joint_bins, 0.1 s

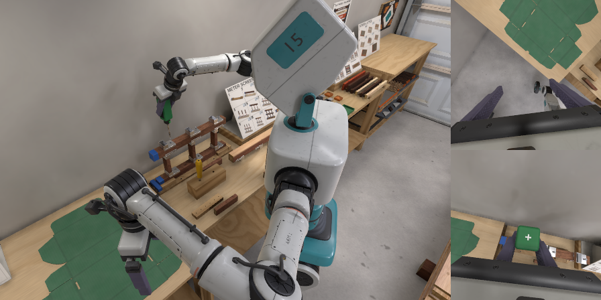R joints 111 20 -95 74 -101 91 -105, 637 -154 397, 46 -20 -86, -39 -92 0, 42. L joints 4 110 14 105 114 -101 38, 346 455 383, 0 0 -100, 33 -94 0, 128. Torso joints 382. Base. Camera 63 718 1020, 25 -72 -64, -95 -32 -1

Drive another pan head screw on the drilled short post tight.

132 135 129 133 130 132 128 63 128 128 128 128 128 128 128 255 128 128 128 128
